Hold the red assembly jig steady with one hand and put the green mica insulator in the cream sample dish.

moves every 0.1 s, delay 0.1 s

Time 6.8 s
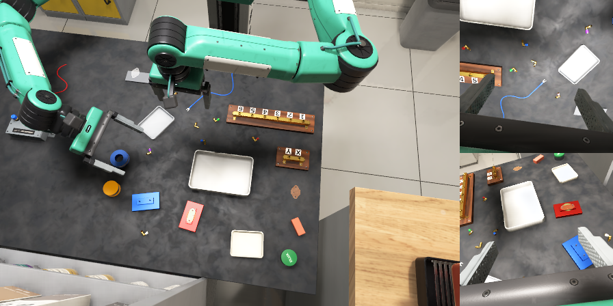C570 R435681316578558477472500404110e350653412 L467672346501600500402501520110e558634349

hold
hold
R503503497 L501502495499500500460e501493500
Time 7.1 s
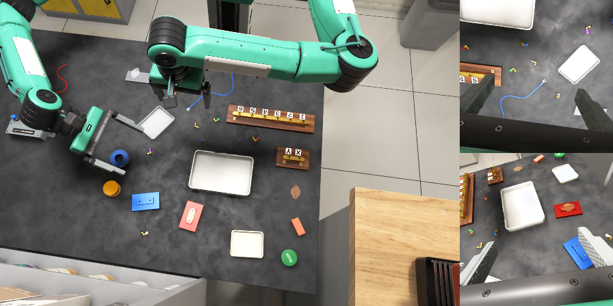C570 R435681316578558477472500404110e350652412 L467672346501600500402501520110e558634349

R506509491 L501506486497501501460e504488501
R511518481 L502511472494501502465e505493501
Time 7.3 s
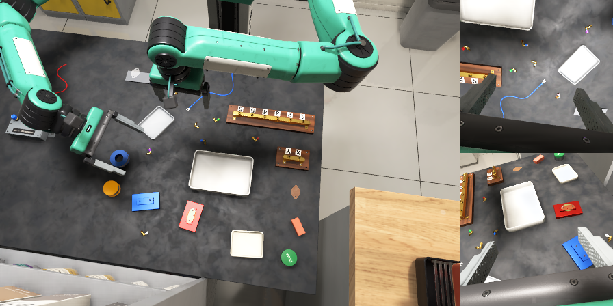C570 R435682315578558477472500404110e350652411 L467672345501600500402501519095e558633349

R515525472501501501500 L503516461493501502500
R518526468 L503517455492502502500
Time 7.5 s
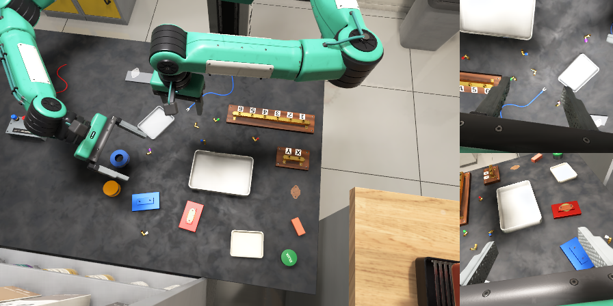C570 R437686312578558477472500404110e354655408 L467675339500600496402501520064e560631350

R518529469 L503519454491502502500
R517529469 L503519455490502502500
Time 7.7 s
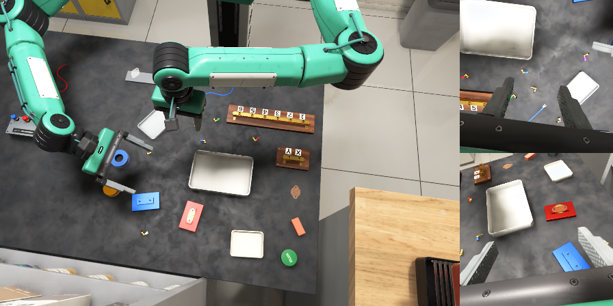C570 R441692304577559477471501404110e360657402 L468679329499600490402501522060e560632350

R516527470 L502520456490502503500
R516525473 L502521457491502503500
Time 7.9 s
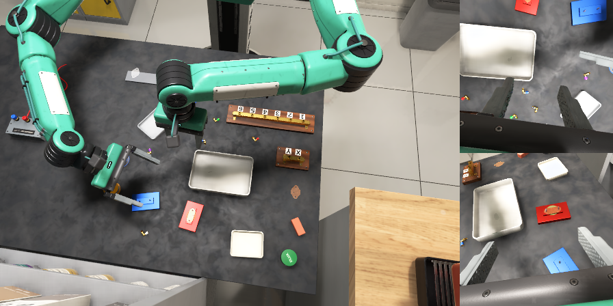C570 R444698297577559477471501404110e368661397 L468683319497599484403501523060e560634350

R514522476 L502523457491502503500
R509515483 L502525459491502503500
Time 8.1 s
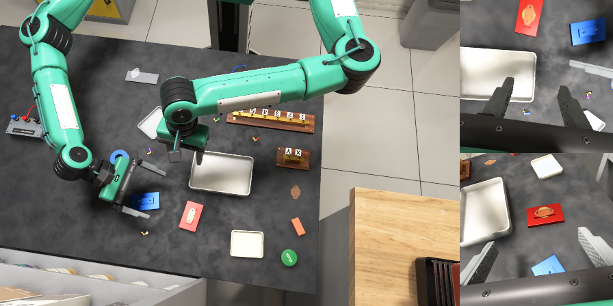C570 R447704291578559477471501404110e375663392 L468688310495597478403500525060e561637350

R505509491 L501526462491502503500
R502503497 L501528469491502502500
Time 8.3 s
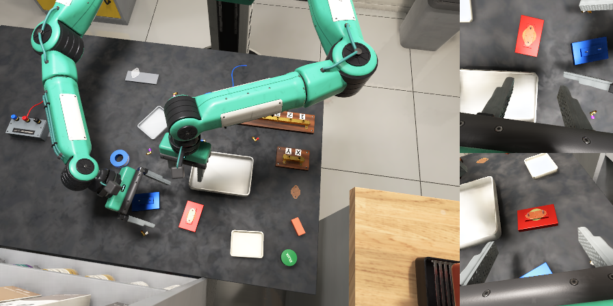C570 R450708287577559477471501404110e382665389 L469693300492596472403500526060e560640350

L500526477492502502500
L500520486495501502500
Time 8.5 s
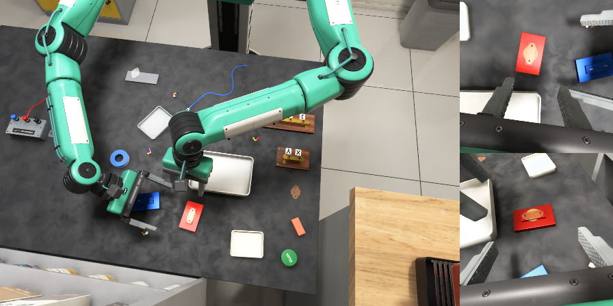C570 R450709286577559477471500404110e383665388 L469699293490594466404500528060e560643350

L500513493497501502500
L500506498498500501500
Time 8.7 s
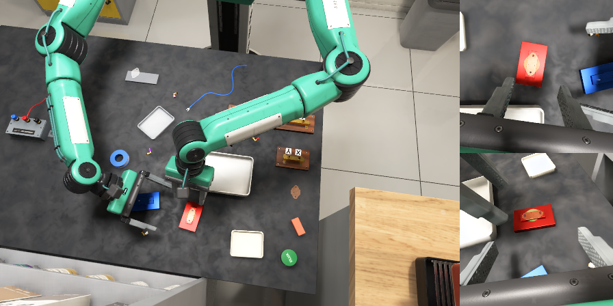C570 R450709286577559477471500404110e383665388 L469704289489592463404500529060e559646350

hold
hold
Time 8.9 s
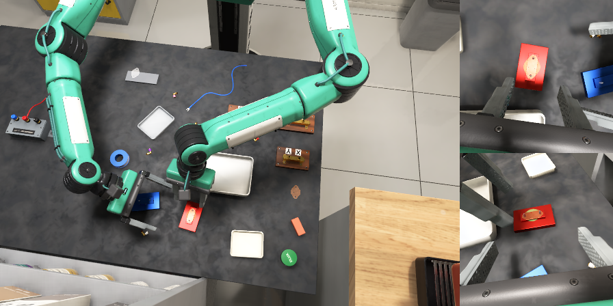C570 R450709286577559477471500404110e383665388 L469706289488591461404500529060e560647350

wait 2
R500499501 L500498502
L500497502
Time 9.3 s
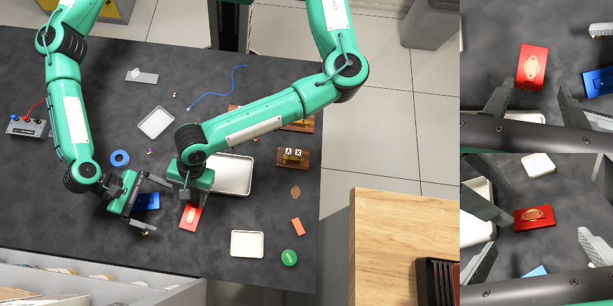C570 R450709286577559477471500404110e383665388 L469706289488591461404500529060e560647350

R500499501
hold
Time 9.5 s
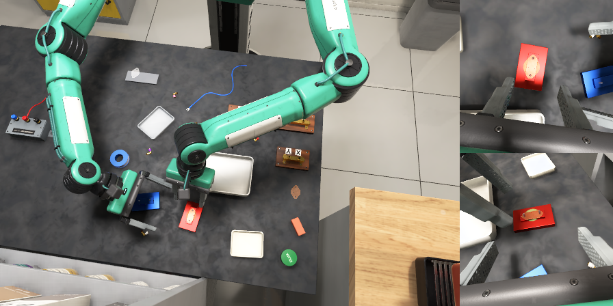C570 R450709286577559477471500404110e383665388 L469706289488591461404500529060e560647350

hold
R506501500500500500490 L500501497500500500479
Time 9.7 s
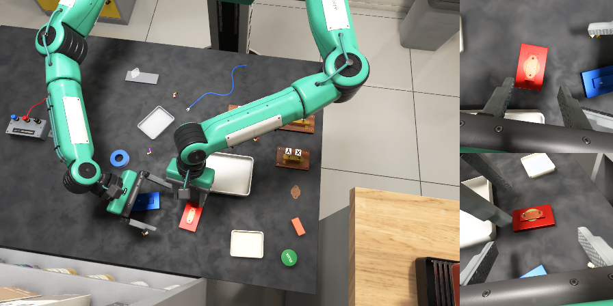C570 R450709286577559477471500404110e384665388 L469706289488591461404500529060e560647350

R512503500 L500504492
R519506498e517501493 L500507487
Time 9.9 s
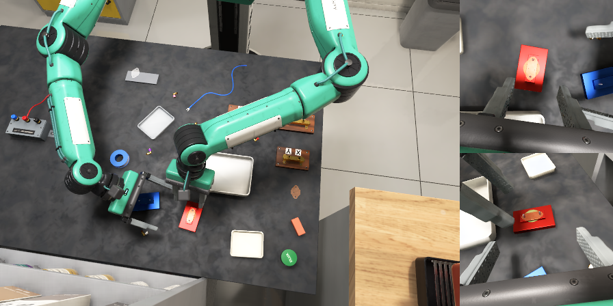C570 R452710285577559477471500404100e384665388 L469706288488591461404500529048e559647350

R523508497e521501492 L500509484
R524510497e524505492 L501513485
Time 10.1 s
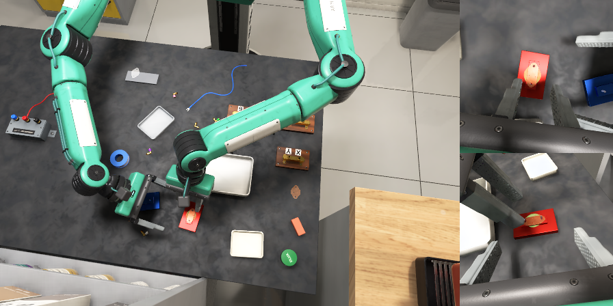C570 R456712285577559477471500404100e387666387 L468708284488591461404500529039e558648350

R521514498e525507493 L501516489
R515515499 L500515495
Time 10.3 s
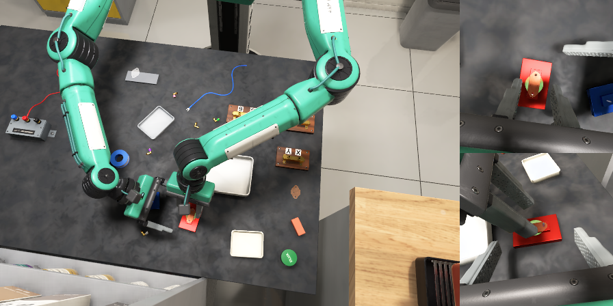C570 R461714284577559477471500404100e391666385 L469712281488592462404500528039e555649350

R508513500 L500511499
R504510501 L500508501
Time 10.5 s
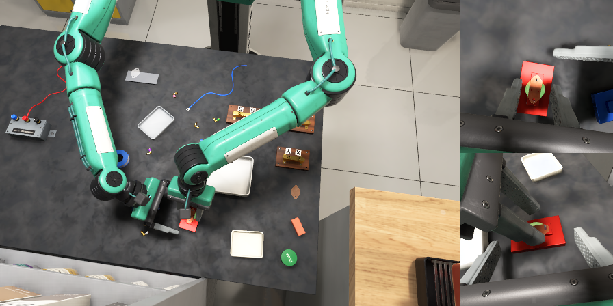C570 R464718283577559477471500404100e395668385 L469715280488591461404500529039e554651350

R502505501 L500505501
R501502501
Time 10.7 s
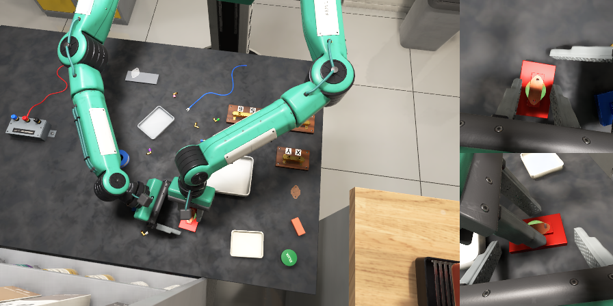C570 R464720283577559477471500404100e397669384 L468717280488591461404500529039e554652350

hold
hold
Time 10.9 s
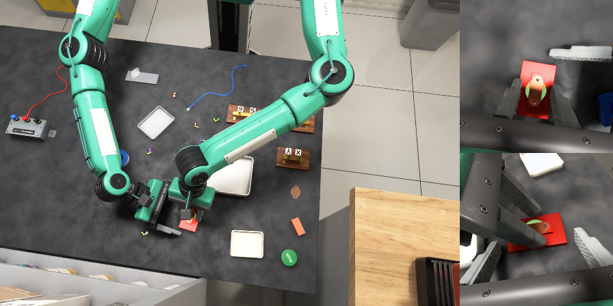C570 R465721283577559477471500404100e397670384 L469717280488591461404500529039e554652350

R500498501500500499474
hold
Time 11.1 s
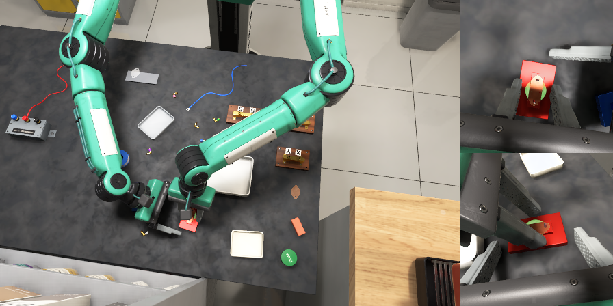C570 R465721283577559477471500404100e397670384 L469717280488591461404500529039e554652350

hold
hold
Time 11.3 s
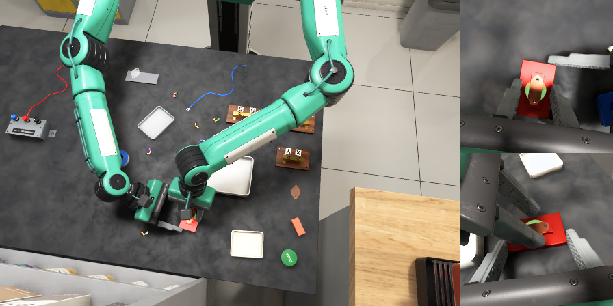C570 R465720283578558477471501404079e398670384 L469717280488591461404500529039e554652350

hold
R500498502500500501493
hold
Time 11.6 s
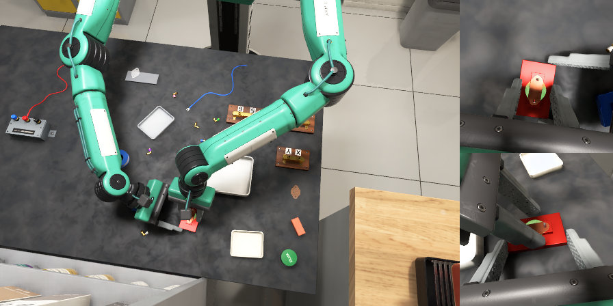C570 R465720283578559477471501404079e398670384 L469717280488591461404500529039e554652350

R500499502499499500504
hold
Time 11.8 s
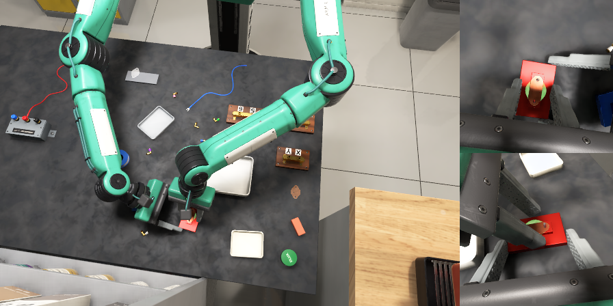C570 R464720283577559477471500404079e397670384 L469717280488591461404500529039e554652350

R500499502500500500500
hold
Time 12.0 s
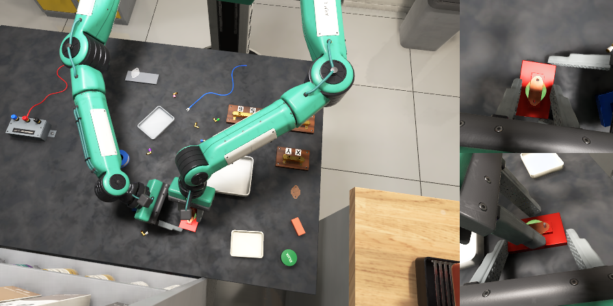C570 R464720283578559477472500404079e398670384 L469717280488591461404500529039e554652350

hold
L500502501500500500497
L500504502
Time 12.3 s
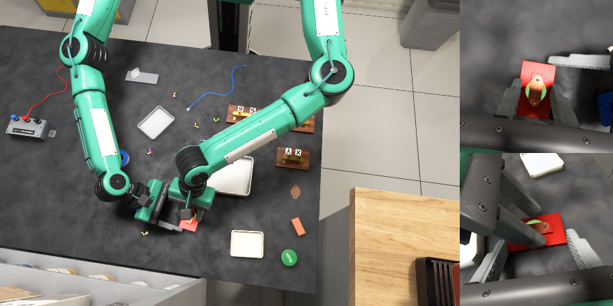C570 R464720283578559477471500404079e398670384 L469717280488591461404500529039e554652350

L500503502500500500497
hold
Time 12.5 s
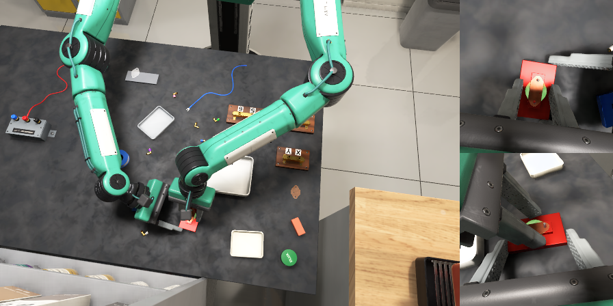C570 R464720283578559477471500404079e398670384 L469718280488591461404500529036e554653350

L500499501500500500497
hold
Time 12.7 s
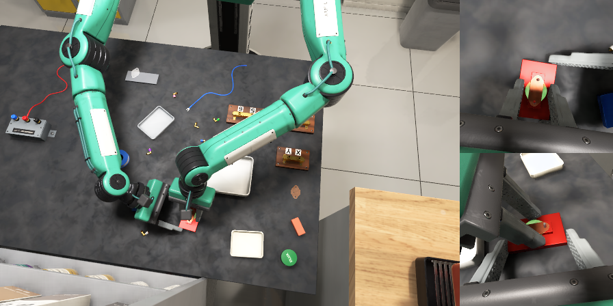C570 R464720283578559477471500404079e398670384 L469718280488591461404500529033e554653350

L500499501499500500497
hold
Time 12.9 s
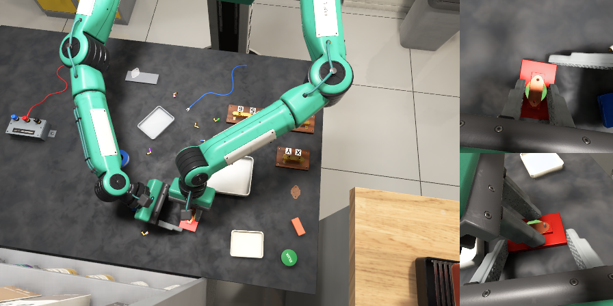C570 R464720283578559477471500404079e398670384 L468718280488591461404500529030e553653350

L500499501500500500500
L500498501
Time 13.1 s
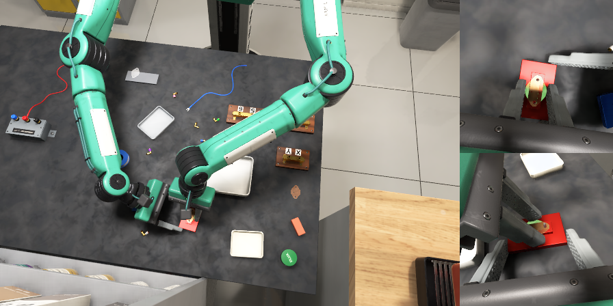C570 R464720283578559477471500404079e398670384 L468718280488591461404500529029e554653350

hold
L500497501
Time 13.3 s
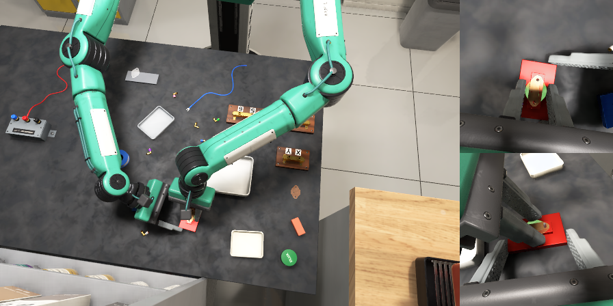C570 R464720283578559477471500404079e398670384 L468718280488591461404500529029e553653350

L500495501
L500493501
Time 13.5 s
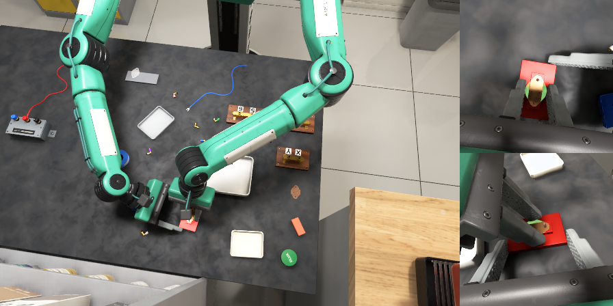C570 R464720283578559477471500404079e398670384 L468718280488591461404500529029e554653350

L500491501
L500490501
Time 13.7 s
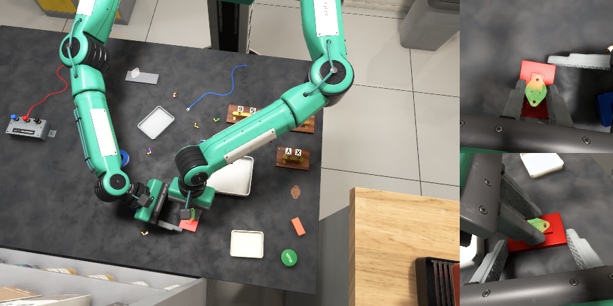C570 R464720283578559477471500404079e398670384 L468717280488591461404500529029e554652350

L500487502
L501486502
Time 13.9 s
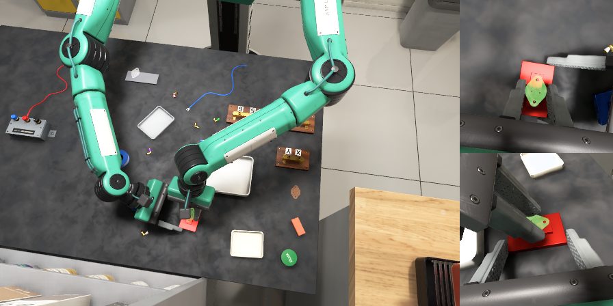C570 R464720283578559477471500404079e398670384 L468715280488591461404500529029e554651350

L501490501
hold
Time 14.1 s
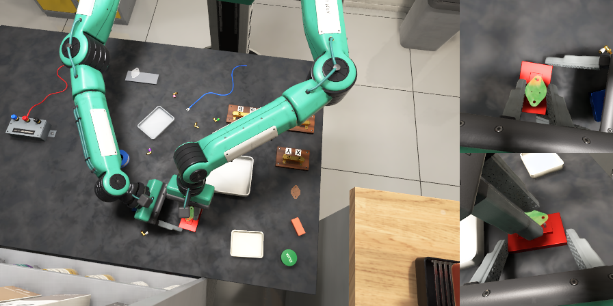C570 R464720283578559477471500404079e398670384 L468712280488591461404500529029e555649350

hold
hold
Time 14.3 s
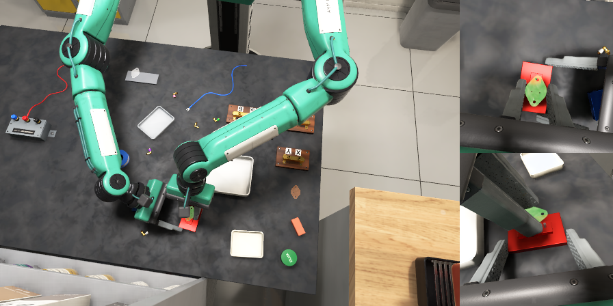C570 R464720283578559477471500404079e398670384 L468711280488591461404500529029e554649350

L504493499501500499500
L510486497502500499500
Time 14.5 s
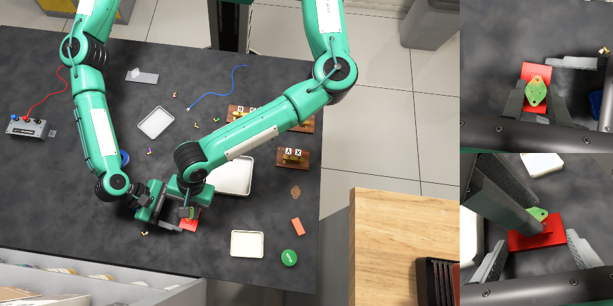C570 R464720283578559477472500404079e398670384 L469710280489592462404500529029e554649350

L523480490505500499500
L537480484507500498500
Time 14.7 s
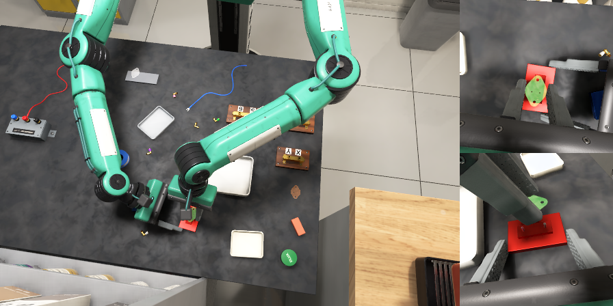C570 R464720283578559477472500404079e398670384 L472708279489592463404500529029e555648350

L544486480507500498500
L547494479507500498500
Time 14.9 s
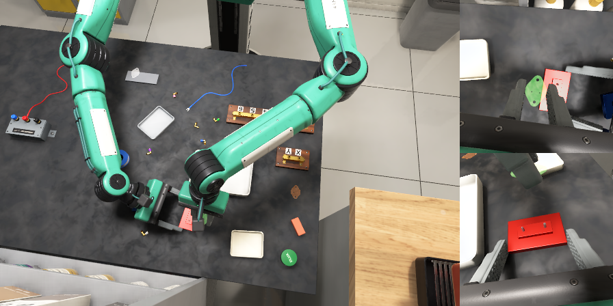C570 R464720283578559477471500404079e398670384 L480704274491594469404500529029e558645350

L548500478508500497500
L547504478508500497500
